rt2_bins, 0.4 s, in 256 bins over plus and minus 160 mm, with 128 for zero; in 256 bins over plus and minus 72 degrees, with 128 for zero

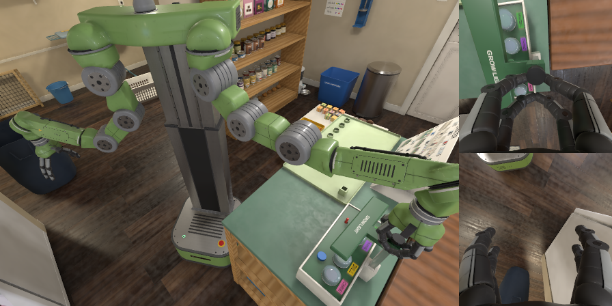R 189 -583 145, 0 0 -100, 100 -10 0, 126, tips 18 -74 147, 18 74 147, -18 74 147, -18 -74 147. L 377 727 263, 1 0 -100, 66 75 0, 20, tips 18 18 145, 18 -18 145, -18 -4 145, -18 5 145. Base. Camera 701 412 853, -69 -21 -69, -22 97 -8

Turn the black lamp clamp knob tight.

0 128 128 128 128 128 128 0 128 128 128 128 128 128 128 128 128 128 128 128 127 127 128 128 128 116 245 128 128 128 128 128 128 128 128 128 128 128 128 128 128 128
